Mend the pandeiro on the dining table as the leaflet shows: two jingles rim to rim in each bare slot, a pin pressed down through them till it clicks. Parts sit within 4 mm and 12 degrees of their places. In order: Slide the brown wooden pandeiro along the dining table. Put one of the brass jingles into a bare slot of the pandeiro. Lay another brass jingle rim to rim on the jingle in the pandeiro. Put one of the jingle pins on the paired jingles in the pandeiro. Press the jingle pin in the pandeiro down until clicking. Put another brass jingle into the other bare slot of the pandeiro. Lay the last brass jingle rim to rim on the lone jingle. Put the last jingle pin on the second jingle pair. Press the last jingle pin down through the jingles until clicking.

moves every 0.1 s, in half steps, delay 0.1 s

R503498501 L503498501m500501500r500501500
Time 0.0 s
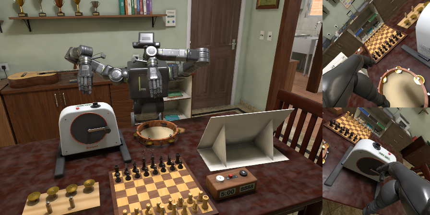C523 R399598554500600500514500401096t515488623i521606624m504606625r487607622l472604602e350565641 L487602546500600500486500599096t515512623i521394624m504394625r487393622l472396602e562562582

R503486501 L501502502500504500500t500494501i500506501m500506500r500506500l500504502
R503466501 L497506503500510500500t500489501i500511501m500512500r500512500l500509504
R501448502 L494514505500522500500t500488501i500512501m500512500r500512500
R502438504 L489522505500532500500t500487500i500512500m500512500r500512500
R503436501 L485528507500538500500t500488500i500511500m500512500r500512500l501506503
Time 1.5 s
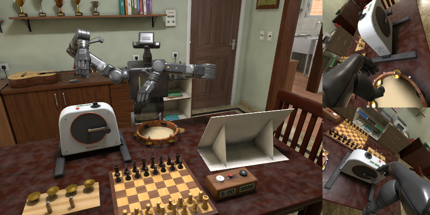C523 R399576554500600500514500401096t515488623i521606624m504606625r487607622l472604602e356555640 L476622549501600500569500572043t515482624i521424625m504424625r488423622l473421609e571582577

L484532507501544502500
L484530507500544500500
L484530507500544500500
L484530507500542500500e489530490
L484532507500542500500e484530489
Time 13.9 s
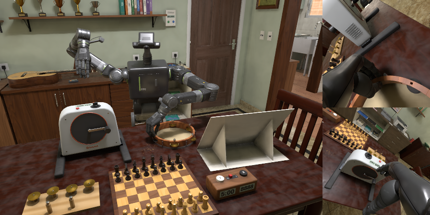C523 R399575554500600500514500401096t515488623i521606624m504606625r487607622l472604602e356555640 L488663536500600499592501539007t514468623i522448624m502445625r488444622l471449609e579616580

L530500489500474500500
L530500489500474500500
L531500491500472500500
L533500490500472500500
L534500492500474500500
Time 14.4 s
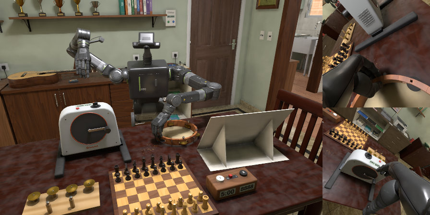C523 R399575554500600500514500401096t515488623i521606624m504606625r487607622l472604602e356555640 L495663532500600499580501559007t515468623i522447624m502445625r488444622l472449609e583615584

L535500491500474500500
L536500493500472500500i498512495m502512493l499499500
L539500494500472500500t509469485r500505498l501500500e517492514
L538500496500474500500
L537500494500474500500
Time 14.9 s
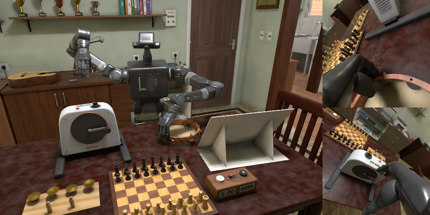C523 R399575554500600500514500401096t515488623i521606624m504606625r487607622l472604602e356555640 L505663530500600499563501577007t516467623i521446625m502445625r487445622l472449609e589614589

L531500497500476500500
L528500499500480500500
L523500498500484500500
L517500499502488499500
L512500501502492499500
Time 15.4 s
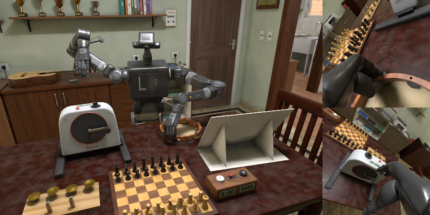C523 R399575554500600500514500401096t515488623i521606624m504606625r487607622l472604602e356555640 L511663529499600499551501586007t516467623i521446625m502445625r487445621l473449609e592615591

hold
Lt507470486m503513493
hold
Lt505477491i499510496m501510495r501503499
Lt501492498i500504499m499504499r500501500
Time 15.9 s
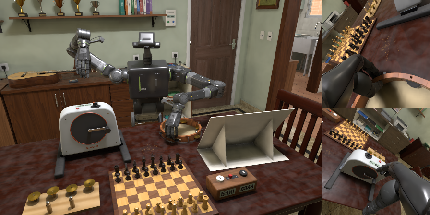C523 R399575554500600500514500401096t515488623i521606624m504606625r487607622l472604602e356555640 L512663529500600500549500587007t517467623i521446625m505445625r487445621l473449609e592615591

Lt499500500i500499500m498500500r500499500l500499500
Lt500501500i500499500m499499500r500499500l500498500
Lt500501499i500498499m499498499r500498500l500497500
Lt501502499i500498499m499498499r500497500l500497500
Lt500505500i500492500m500493500r500493500l500494500
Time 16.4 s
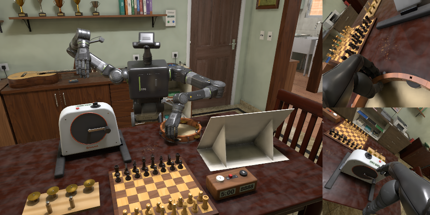C523 R399575554500600500514500401096t515488623i521606624m504606625r487607622l472604602e356555640 L512663529500600500549500587011t516469623i522444625m502442625r487443622l473447609e592615591

Lt500508501i500489501m501490500r500489500l500489500
Lt499504502l500486500
Lt499501501m501496500l500489500
hold
hold
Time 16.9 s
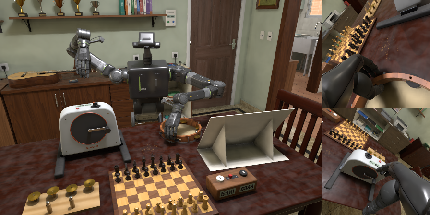C523 R399575554500600500514500401096t515488623i521606624m504606625r487607622l472604602e356555640 L512663529500600500549500587028t515475624i522432625m503432625r487432622l473431609e592615591

L500494500t500502500i499498500m501498500r500498500l500497500
L501472502t500503500i499497500m501497500r500497500l500496500
L503446501
L506424504
L511414510t500502500i500497500m500497500r501498500l500498500
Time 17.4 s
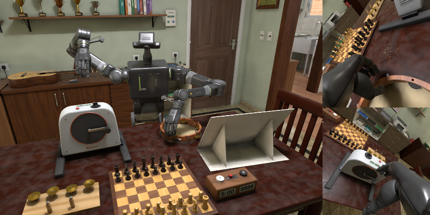C523 R399575554500600500514500401096t515488623i521606624m504606625r487607622l472604602e356555640 L512656529500600500549500587033t515477624i521430626m504430625r487429622l472427609e592613591

L537418529500498500500t500508500i500492500m500492500r501492500l500493500e529456526
L564432550500494500500t500509500i500491500m500491500r500491500e551460556
L586442565500492500500l500494500
L595448571500492500500l500496500
L599452574500492500500
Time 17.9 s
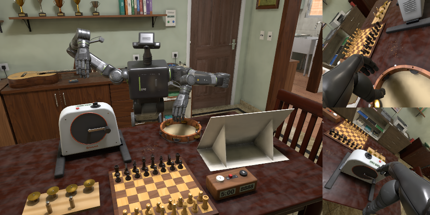C523 R399575554500600500514500401096t515488623i521606624m504606625r487607622l472604602e356555640 L526637540500600499545501589051t515486624i521420626m504420625r487420622l472419609e601603601

L597454575502492499500
L597454575502492499500
L597454575503492501500
L599454574503492501500
L601452573502490499500
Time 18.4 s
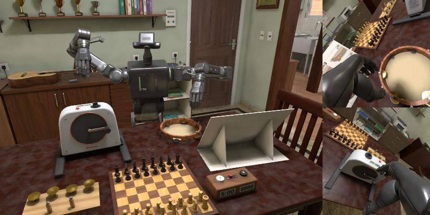C523 R399575554500600500514500401096t515488623i521606624m504606625r487607622l472604602e356555640 L552625560500600499538501592052t515486624i521420626m504420625r487419622l472417609e614600632

L599454574502492499500
L595456571502492499500
L588458564500492500500
L577462555500494500500
L558472542502496499500
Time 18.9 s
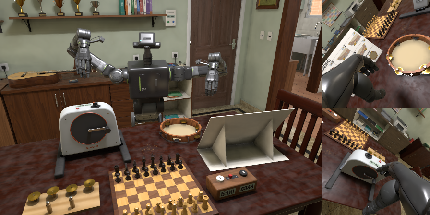C523 R399575555500600500514500401096t515488623i521606624m504606625r487607622l472604602e356555640 L576614578500600498531502595052t515486624i521420626m504420625r487419622l472417609e614599663

L537482525e496510521
L517492510502498499500
L505498502
hold
L499498498
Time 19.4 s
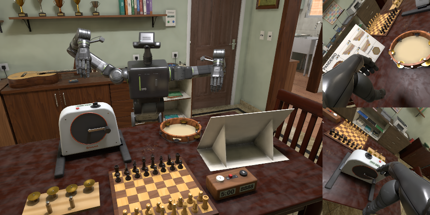C523 R399575554500600500514500401096t515488623i521606624m504606625r487607622l472604602e356555640 L583611584500600499529501596052t515486624i521420626m504420625r487419622l472417609e612601670

hold
hold
L498500496
L498500495
hold
hold
